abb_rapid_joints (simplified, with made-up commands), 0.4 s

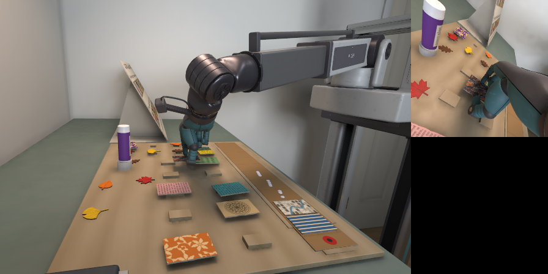R joints -20 81 263 -33 -99 118, 738 140 891, 0 -1 -100, -14 -99 1, 16, tips 17 22 105, 17 74 105, 7 33 76, -8 29 69, -17 31 61. Torso joints 706. Base. Camera 909 665 1100, -36 -90 -26, -93 36 5
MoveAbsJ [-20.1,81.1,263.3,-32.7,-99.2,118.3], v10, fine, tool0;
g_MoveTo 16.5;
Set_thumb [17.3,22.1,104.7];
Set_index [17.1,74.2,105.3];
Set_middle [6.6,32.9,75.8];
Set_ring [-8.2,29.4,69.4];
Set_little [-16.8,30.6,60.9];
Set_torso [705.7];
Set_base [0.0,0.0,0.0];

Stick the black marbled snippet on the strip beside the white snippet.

MoveAbsJ [-27.3,81.0,239.2,-29.6,-102.7,124.4], v300, fine, tool0;
g_MoveTo 2.0;
Set_thumb [17.2,25.0,104.0];
Set_index [17.9,69.9,103.8];
Set_middle [6.6,32.9,75.7];
Set_ring [-8.5,28.9,68.8];
Set_little [-16.1,30.7,61.3];
